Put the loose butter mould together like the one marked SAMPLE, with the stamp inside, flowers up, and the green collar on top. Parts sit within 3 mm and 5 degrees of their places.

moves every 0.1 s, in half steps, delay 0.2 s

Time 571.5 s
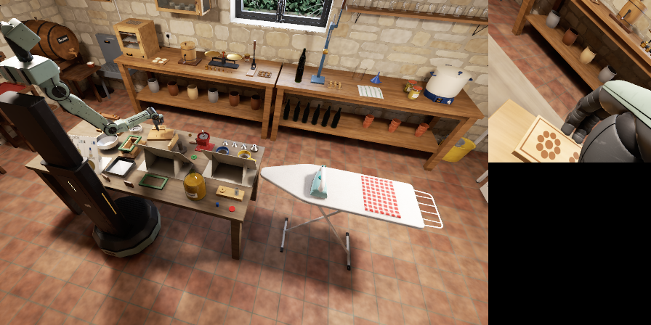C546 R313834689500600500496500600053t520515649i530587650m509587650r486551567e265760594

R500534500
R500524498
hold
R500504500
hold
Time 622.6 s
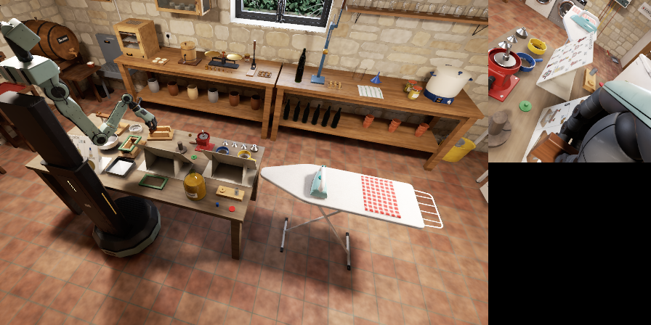C546 R331781627500600502593500464007t520542648i531568650m508568650r486552567e252767577

R501554611498480500500
R498556610498480498500
R496558610500480498500
R496558608500480500500
R496558608500480498500
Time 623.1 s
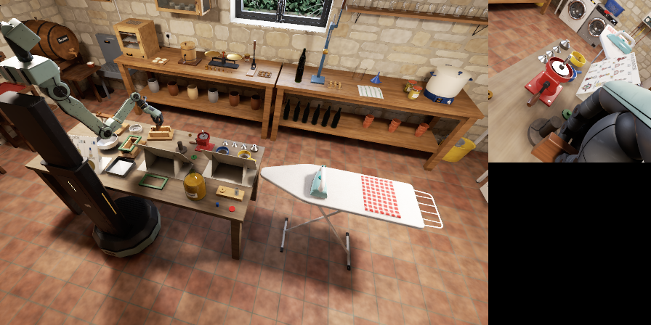C546 R331796658500600497599500483007t520542648i531568650m508568650r486552567e256763591

R495562604502482498500
R494564598504482497500
R494562582504484497500
R494558560504488497500
R497554531504492499500
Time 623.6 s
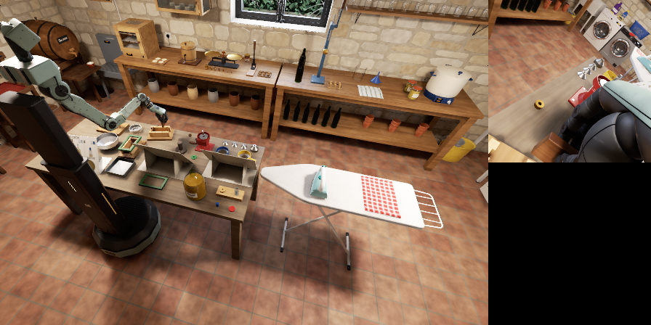C546 R330810683502600496600498500007t520542648i531568650m508568650r486552567e260756606

R499550508
R502538498t501513496i498493497m499492496
R501526496
R500514498
hold
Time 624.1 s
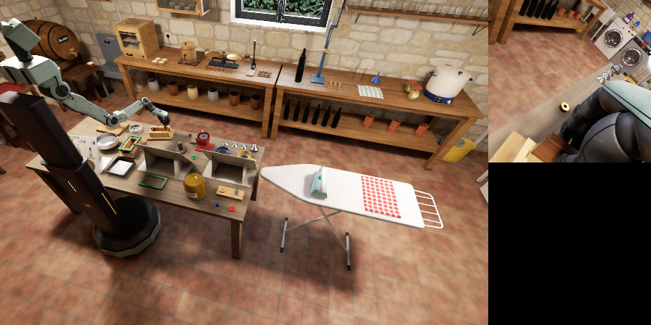C546 R330823690502600497600498505007t520542648i531568649m508568649r486552567e261754609

hold
hold
R502504498
R502508498500496502500
R502510498500494502500
R502510498
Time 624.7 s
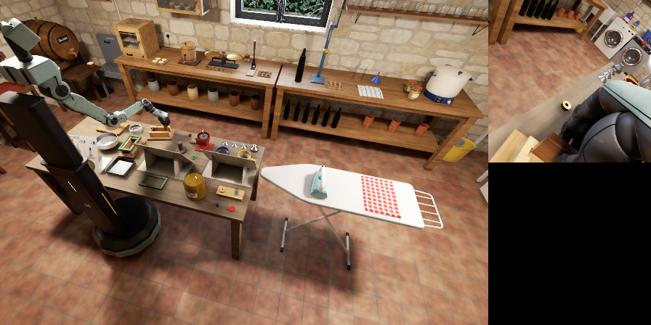C546 R330825689502600498600498505007t520542648i530568649m508567649r486552567e261755609

R500510500
R500510500
R500510500
R500510500
R500510500
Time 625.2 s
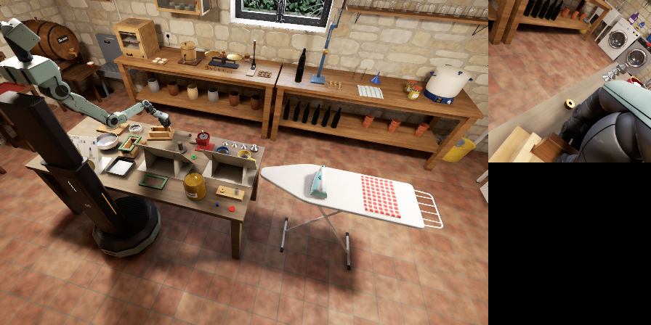C546 R330828689502600498600499507007t520542648i530568649m508567649r486552567e261755609

R500510500
R500510500
R500510500
R500512500
R500510500
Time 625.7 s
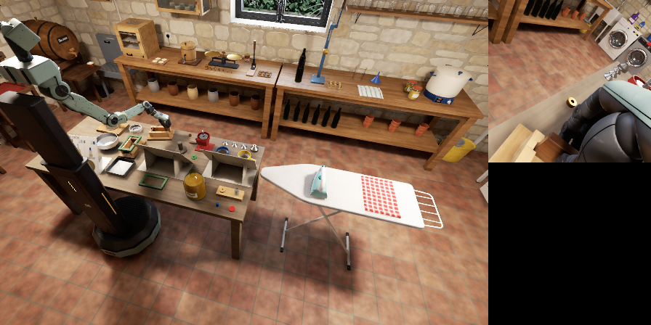C546 R330831689502600498600499507007t520542648i530568649m508567649r486552567e261754609

R500510500
R498512498
R498510500
R500510500
R500510500
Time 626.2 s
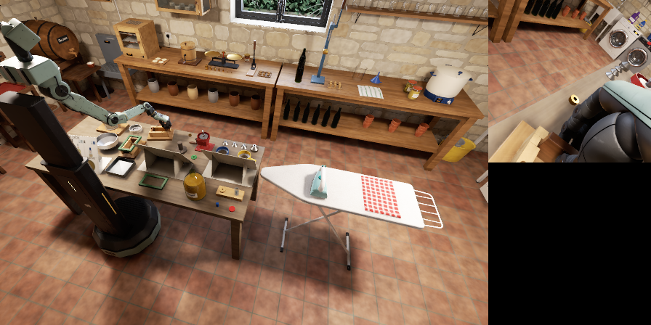C546 R330834689502600498600499507007t520542648i530568649m508567649r486552567e262753610

R500510500
R500510500
R500510500
R500510500
R500510500
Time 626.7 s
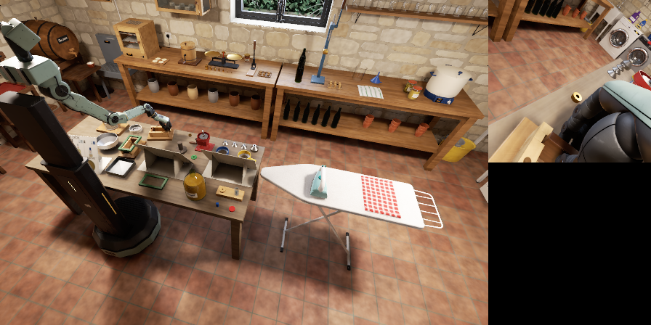C546 R330837689502600498600499507007t520542648i530568649m508567649r486552567e262753611

R500510500
R500510500
R500512500
R500510500
R500506500
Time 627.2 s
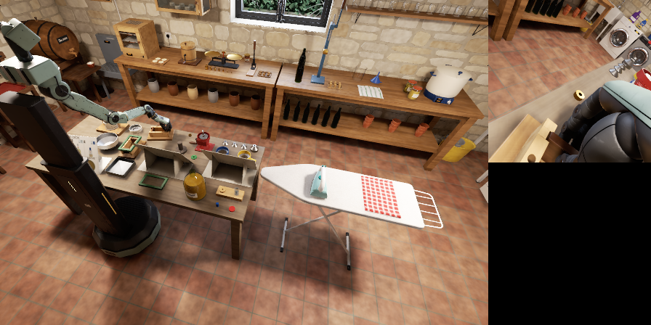C546 R330840689502600498600499507007t520542648i530568649m508567649r486552567e263751613

hold
hold
R500504500t500508498i499496499m500496498
Rt500501500i500499500m500499500
Rt500499500i500501500m500501500
R500500500
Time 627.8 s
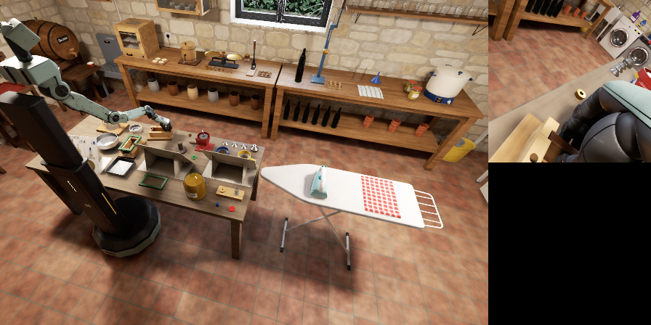C546 R330841689502600498600498507009t520540649i530569650m508568650r486552567e263751613

R498482500t500500499i500501500m500501500
R500460498t500499500i500501500m500501500
R501438494t500496500i500504500m500504500
R504426485498498500500t500492500i500508500m500510500r500498505
R510432466498492502500t500490500i500512500m500513500r500497508
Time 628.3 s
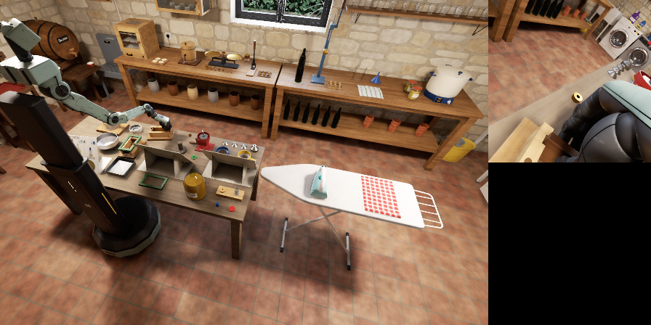C546 R330833689502600498600498507013t519538648i530571650m508570650r486552567e261754609

R515444447498490502500t500489500i500513500m500513500r500497508
R519450430498488502500t500493500r500499506
R521448419497484505500r500500504
R521450409497482505500r500500503
R522448401499482504500
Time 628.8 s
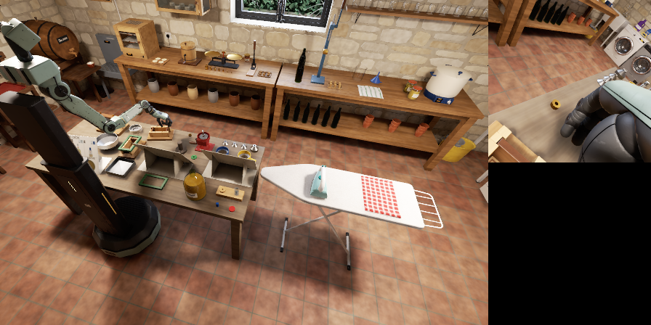C546 R335814671500600497598501520042t519526648i530586650m508586650r487549578e258762593

R521448395499480504500
R519448393497480505500
R516448392499480504500
R514448390499478504500
R512450390499478504500
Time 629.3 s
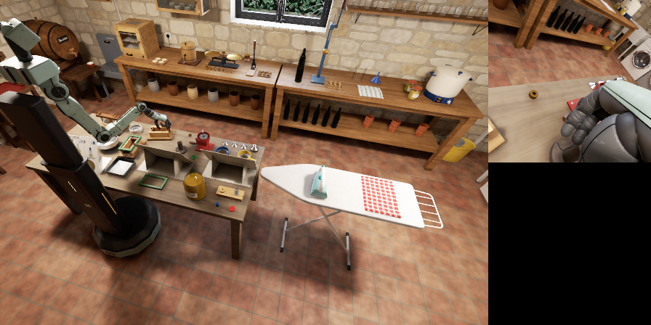C546 R339801645497600496593504536042t519525648i530587650m508587650r487548579e254767576

R510452391501478504500
R508452389500478502500
R504454390500478502500
R500458391500478502500
R498460393500480500500
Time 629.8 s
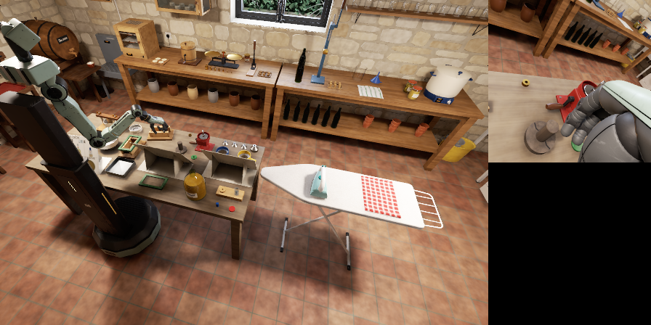C546 R341786612496600498582505557042t519525648i530587650m508587650r487548579e251769566

R496464393500480500500
R494470393502480500500
R494474393502480500500
R493482396502478500500
R489490396504478497500
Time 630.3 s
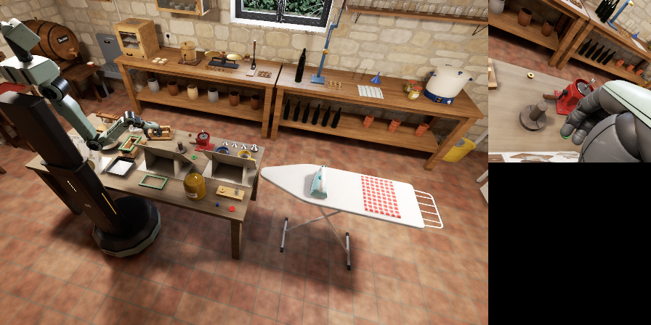C546 R339778586498600500571502571042t519525648i530587650m508587650r487548579e252769560

R486508393504478497500
R486528391504476499500
R485554401502476500500
R487578413502476500500
R488596427500476500500
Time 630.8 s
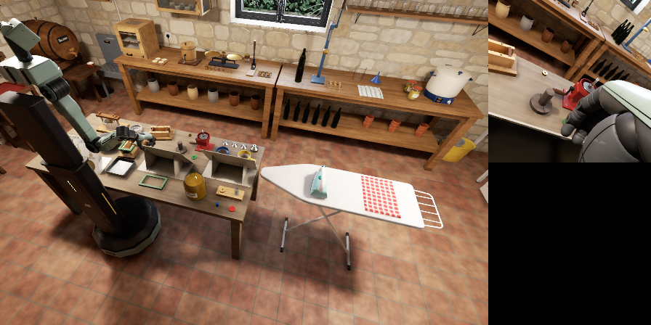C546 R336783558501600505553496585042t519525648i530587650m508587650r487548579e253768554

R488602439500478500500
R487608447500480500500
R488610451500482498500
R486610456500484498500
R487608462498484498500
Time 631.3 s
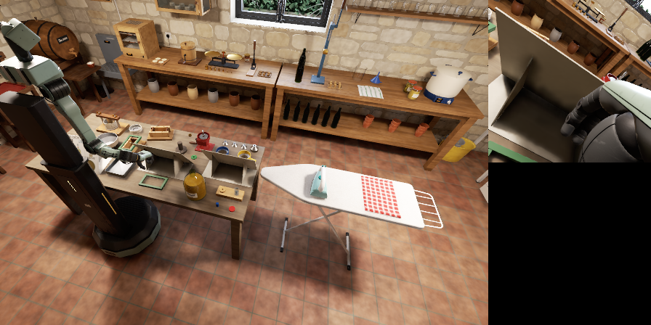C546 R332812541501600507534493594042t519525648i530587650m508587650r487548579e253768550

R489598469498486498500
R490582477498490498500
R494564489
R499550496
R500536500498500498500
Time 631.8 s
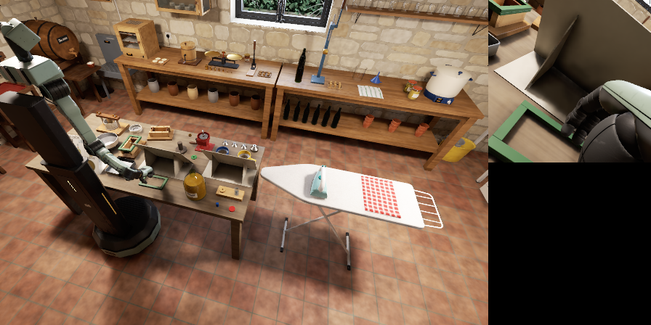C546 R329838533501600508523492597042t519525648i530587650m508587650r487548579e257767546

R500524500
R500512500
hold
hold
R500510500t500501500m500499500
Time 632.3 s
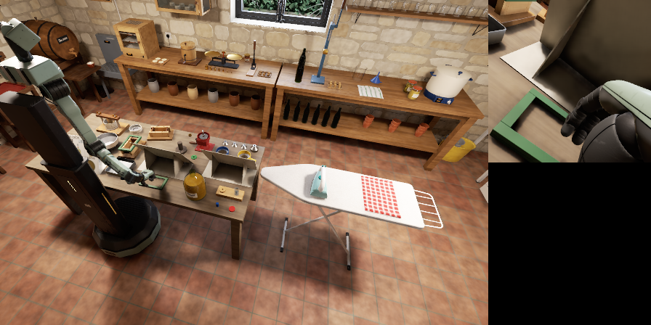C546 R329843533501600507523493597042t519525648i530587650m508587650r487548579e258766546

R500524500t500504500i500496500m500496500
R500530500
R500532500t500504500m500496500
R500528500t500503500i500497500m500496500
R500520500t500503500i500497500m500496500
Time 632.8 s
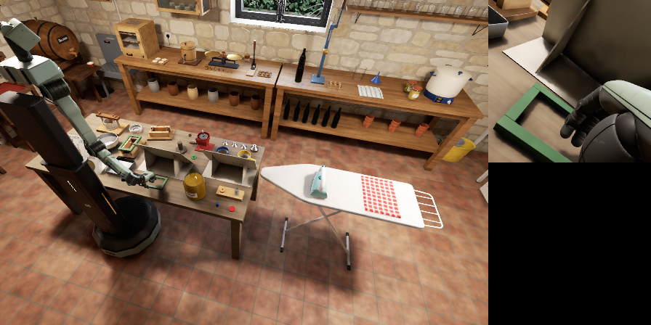C546 R329850533501600507523493597034t519529648i530583650m508582650r487548579e260766544

R498512500t500503500i500497500m500496500
R500508500t500503500i500497500m500496500
Rt500503500i501497500m500496500
Rt500503500i500497500m500496500
Rt500503500i500496500m500496500
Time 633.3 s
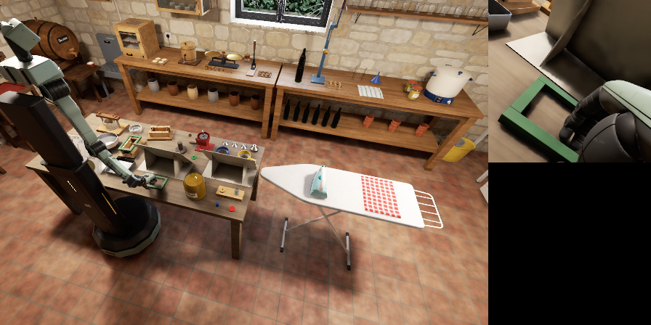C546 R329853533502600507523493597025t520533648i530578650m508576650r487548579e261765544

Rt500503500i500496500m500496500
Rt500503500i500496500m500495500
Rt500503500i500496500m500495500
Rt500504500i500496500m501500500
Rt500499500i500496500
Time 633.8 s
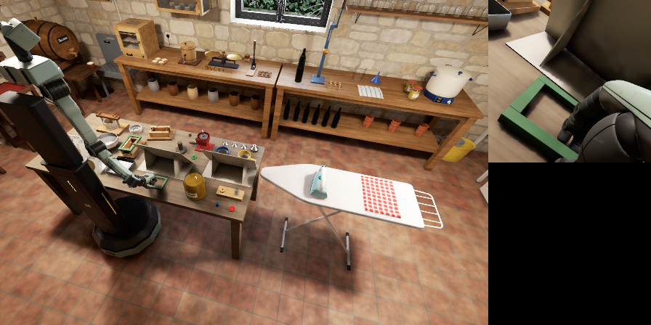C546 R329853533502600507523493597015t520537648i531572650m508570650r487548579e261765544

R498492500i500496500m500501499
R498484500t500505499i500499500m499496499
R500472500t501516496i499496498m499493497r500500497
R500464502t502523493i498493497m499490496r500500496
R500466502t502519494i498492497m499491497
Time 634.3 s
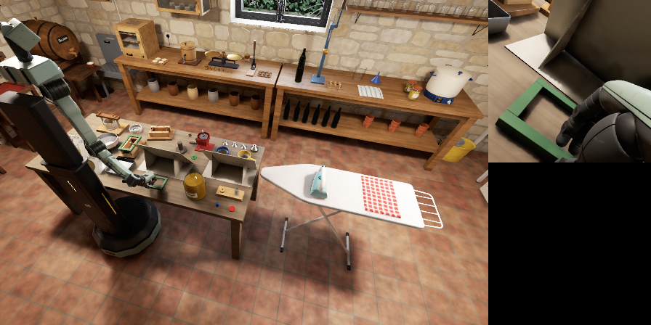C546 R329849533502600507523493597006t520542648i531568649m508567649r487548579e260766545

R500470500t501511496i499494498m500494498r500500497
R500482500t499490504i501502502m501504503r500500504
Rt499493504i501500502m501501503
Rt499495503i501499501m500499502
R500498500t499494501i500505500m500507501
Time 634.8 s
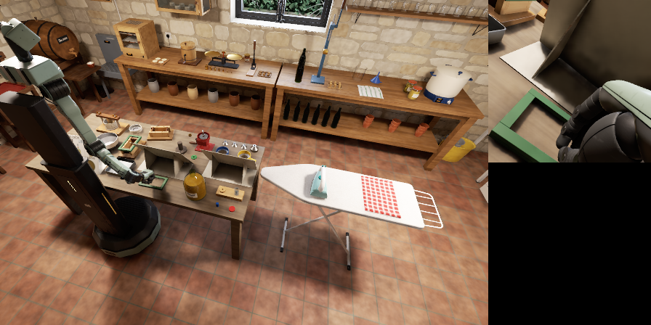C546 R329843533502600507523493597000t520547648i530566650m508564649r487548579e258767546

Rt500492500i500509500m500511500
R500498500t500489500i500512500m500514500
Rt500489500i500511500m500512500
Rt500489500i500511500m500511500
Rt500490500i500509500m500509500
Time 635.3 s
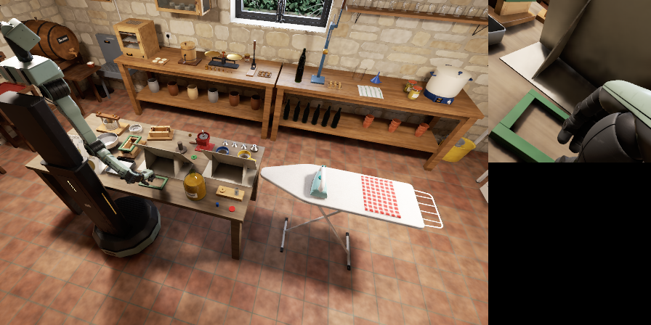C546 R329843533502600507523493597023t520535648i531577650m508577650r487548580e258767546

hold
hold
R500512500t500506500i500497500m500497500
R500524498t500506500i500495500m500495500
R500532498
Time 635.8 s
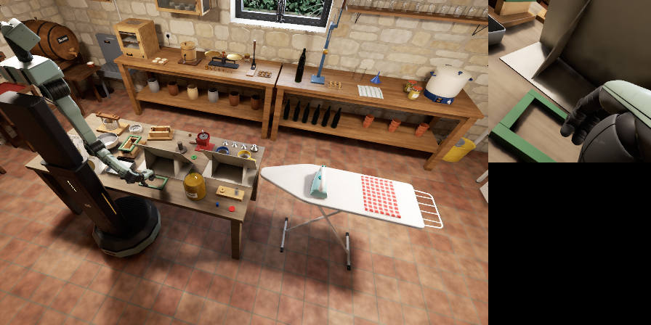C546 R329844533502600507523493597040t519527648i531586650m508586650r487548580e258766546

R500532500t500504500i500495500m500495500
R500528500i500495500m500495500
R500522500t500503500i500495500m500495500
R498514500t500503500i500495500m500495500
R500508500t500504500i500495500m500495500
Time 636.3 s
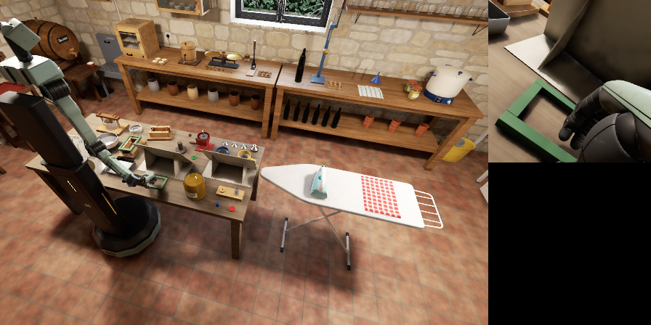C546 R329852533501600507523493597024t520534648i531577650m508577650r487548580e261766544

Ri500495500m500495500
Rt500504500i500495500m500495500
Rt500499500i500495500m500495500
Ri500497500m500499500
R500492500t500508498i499497499m500497499r500500499
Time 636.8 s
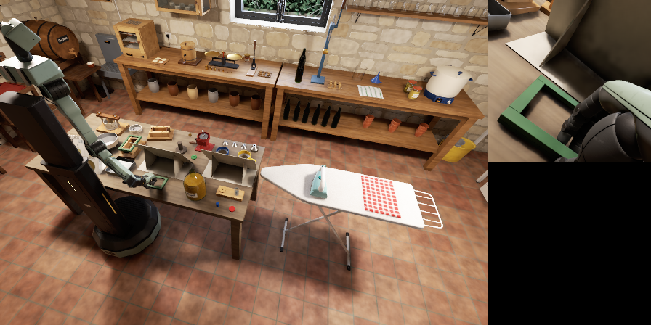C546 R329853533502600507523493597014t520537649i531570650m508570650r487548580e261765544

R500484500t501519495i499494498m499494497r500500496
R500472500t502525492i498491496m499491495
R498464500t502522493m499490495r500500496
R498464500t502522493i498488496m499488495r500500497
R500470500i498488496r500500497
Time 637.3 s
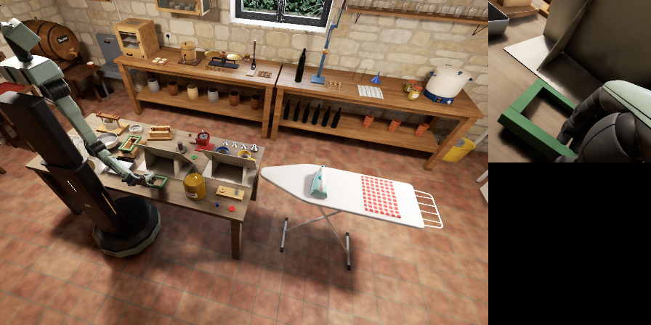C546 R329847533502600506523493597011t520540648i530570650m508570650r487548575e259766545

R500482500r500501497
hold
Rm500488494r500501497
hold
R502496500r500501497
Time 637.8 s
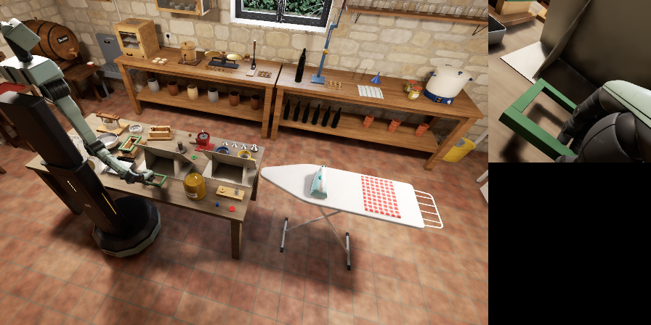C546 R329843533502600507523493597011t520540648i530570650m507570650r487550571e258767546

R504476497500502498500
R507452495502502498500
R513428492502504498500r500501499
R522410486503508495500
R526394484505510493500
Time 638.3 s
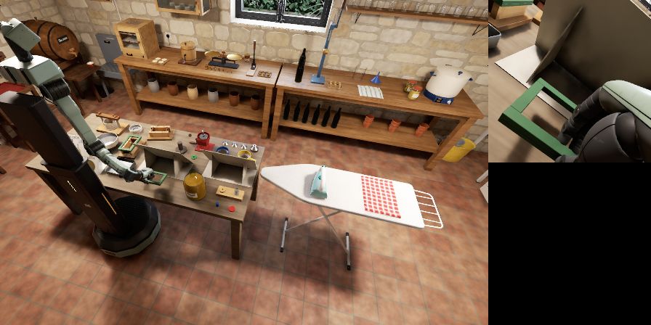C546 R331833532503600507525493596011t520540648i530570650m508570650r486551568e257767546

R530382485505512491500
R529378491507512491500
R528378497511512490500
R526380508514510489500
R524386524516508489500
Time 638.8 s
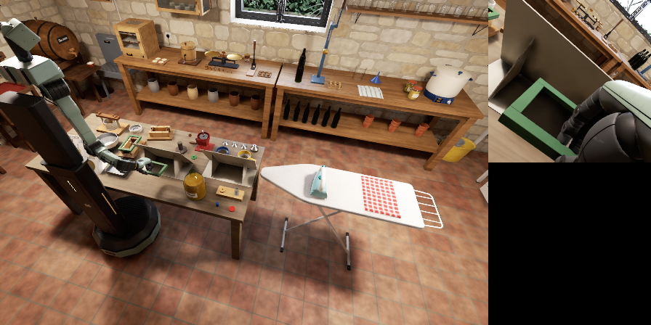C546 R339801529513599511535485593011t520540648i530570650m508570650r486551567e259766544

R519400554515506493500
R516418582512502498500
R512444607503498504500
R508468622497494507500
R505488627495492507500
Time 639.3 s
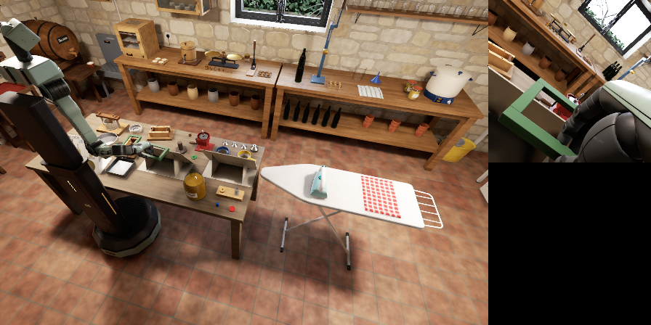C546 R344776547517597519538476590011t520540648i530570650m508569650r486551567e262766546

R501502626493490505500
R496512622495488505500
R492520623496488503500
R488530620496488501500
R485540618498486500500
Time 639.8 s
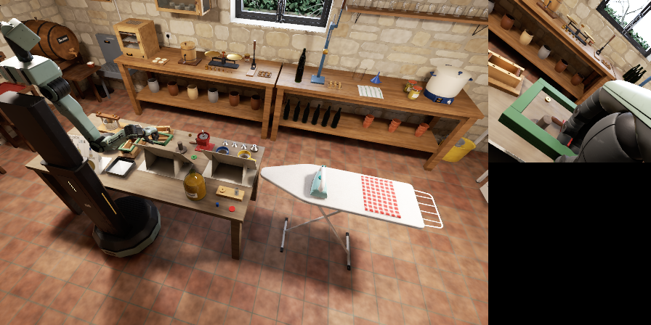C546 R344777581510599512530485594011t520540648i530570650m508569650r486551567e260767556

R481546617500486500500
R477548613500486498500
R474550612500486498500
R472550612502486500500
R468552613502486500500
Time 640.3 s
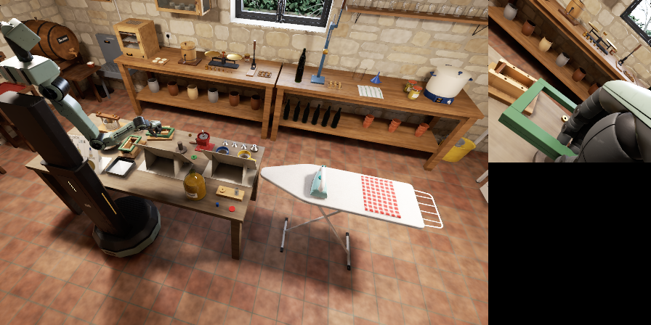C546 R339789613508599510517489598011t520540648i530570650m508569650r486551567e255768564

R466552611502486500500
R462550610502486502500
R459548608502488502500
R457548609502488502500
R456550609502488502500
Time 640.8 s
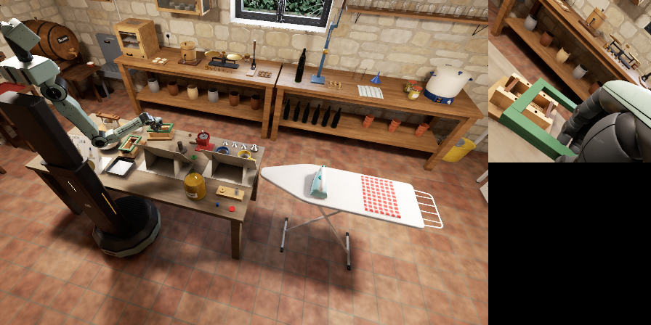C546 R329803644505599510505490599011t520540648i530570650m508569650r486551567e255768570

R453550607503490504500
R452552601503490504500
R458552586502492502500
R467552566502494502500
R480550538
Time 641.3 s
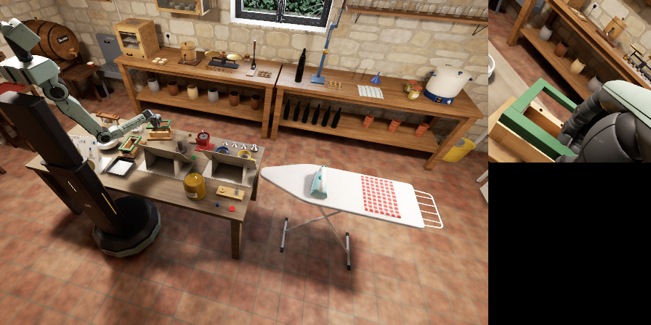C546 R316818672501600510495490599011t520540648i530570650m508569650r486551567e258766579

R494546513
R500536500
R500526498
R500514498
hold
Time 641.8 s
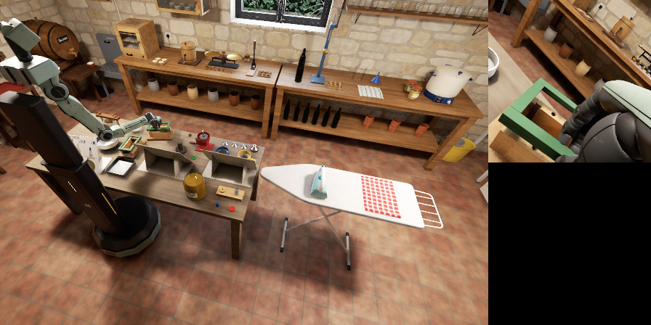C546 R313829677500599510494490599011t520540648i530570650m508569650r486551567e259765582

hold
R500500500
R500504500
R500508500
R500510500498502500500
R500510498
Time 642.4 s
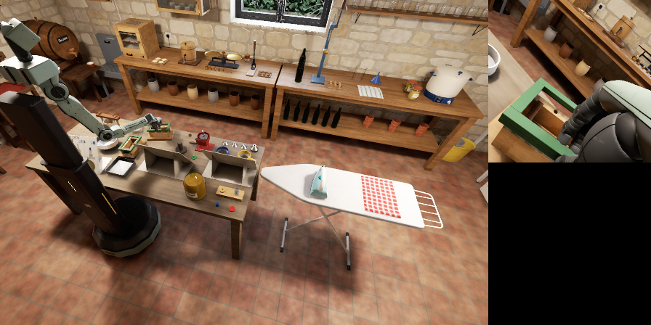C546 R314830677500599511494489599011t520540648i530570650m508569650r486551567e259765582

R500510498
R500510498
R500506498
R500504498
R500506498
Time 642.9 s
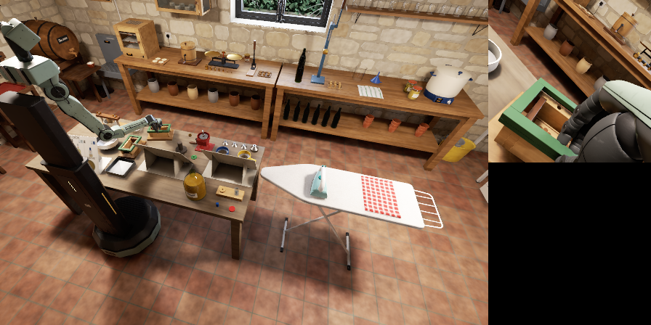C546 R314833677500600510495490599011t520540648i530570650m508569650r486551567e259765582

R500508498
R500506500
R500504500
R500502500
hold
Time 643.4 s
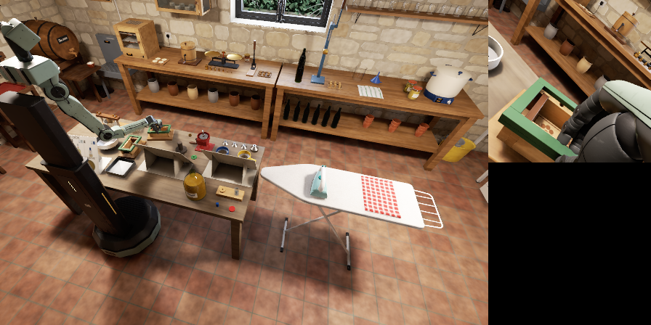C546 R314835676500600510495490599011t520540648i530570650m508569650r486551567e259765582

hold
Rt501515495i499491497m499492496
R500500500t500504499i500498499m500498499
Rt500499500i500501500m500501500
R500496500
R500488500i500501500m500501500
R500476500t500499500i500501500
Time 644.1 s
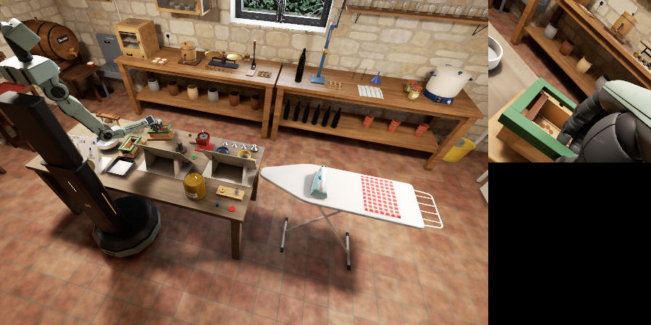C546 R314834676500600510495490599014t520538649i530571650m508571650r486551567e259765582

R500456500t500497500i499503500m500503500
R500438500t500493500i499508499m500508499r500499504
R500428500t500491500i500510500m500511500r500499506
R498428500t500494500i501508500m500508500r500499506
R500436502t500498500r500499506
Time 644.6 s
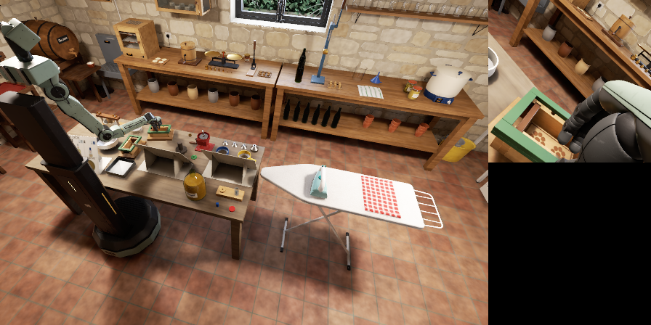C546 R314823676501599510495490599025t519533649i530577650m508577650r487551570e258765581

R500446502r500499506
R500460500r500499505
R500476500
hold
R500496500
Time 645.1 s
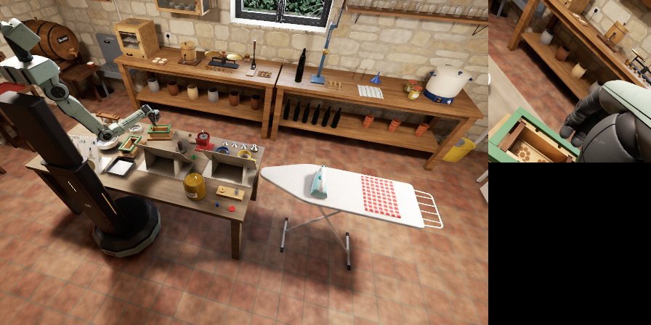C546 R313808676500599510495490599034t519529649i531583650m508583650r487549579e259765582

hold
hold
hold
hold
hold
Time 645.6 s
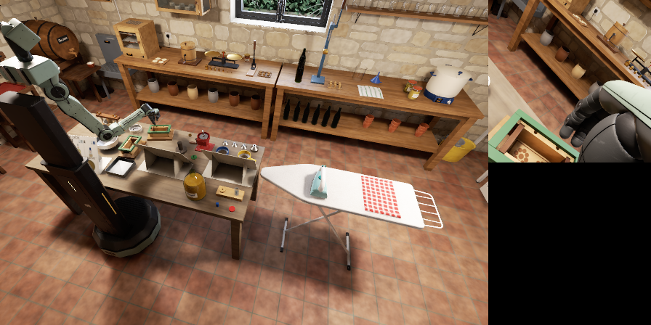C546 R314807676500600510495490599034t519529649i531583650m508583650r487549580e259765582

hold
hold
hold
hold
hold
